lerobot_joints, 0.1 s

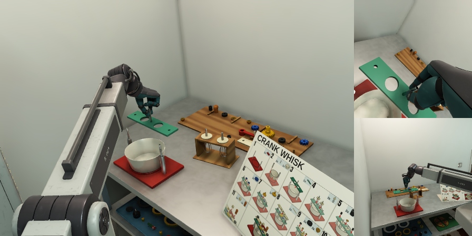R joints -52 99 107 -21 -68 35, 506 511 1088, 1 0 -100, 94 34 1, 0, tips 16 43 122, 16 61 122, 7 33 71, -8 29 64, -17 31 56. Torso joints 696. Base. Camera 12 -619 1701, 42 78 -47, 84 -53 -11
{"j1.pos": -52.2, "j2.pos": 99.0, "j3.pos": 107.3, "j4.pos": -20.9, "j5.pos": -67.7, "j6.pos": 35.0, "grip.pos": 0, "thumb_x.pos": 15.7, "thumb_y.pos": 42.9, "thumb_z.pos": 121.8, "index_x.pos": 15.9, "index_y.pos": 60.7, "index_z.pos": 122.0, "middle_x.pos": 6.6, "middle_y.pos": 33.1, "middle_z.pos": 70.7, "ring_x.pos": -7.7, "ring_y.pos": 28.9, "ring_z.pos": 64.0, "little_x.pos": -17.1, "little_y.pos": 31.2, "little_z.pos": 56.5, "t1.pos": 696.3, "forward.pos": 0.0, "left.pos": 0.0, "turn_left.pos": 0.0}

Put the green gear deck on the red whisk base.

{"j1.pos": -53.5, "j2.pos": 98.8, "j3.pos": 94.5, "j4.pos": -20.8, "j5.pos": -67.8, "j6.pos": 35.3, "grip.pos": 0, "thumb_x.pos": 17.1, "thumb_y.pos": 56.1, "thumb_z.pos": 116.1, "index_x.pos": 17.0, "index_y.pos": 51.5, "index_z.pos": 120.0, "middle_x.pos": 6.6, "middle_y.pos": 32.9, "middle_z.pos": 69.8, "ring_x.pos": -7.9, "ring_y.pos": 29.1, "ring_z.pos": 63.0, "little_x.pos": -16.3, "little_y.pos": 30.4, "little_z.pos": 57.1, "t1.pos": 696.4, "forward.pos": -0.1, "left.pos": -0.1, "turn_left.pos": 0.0}
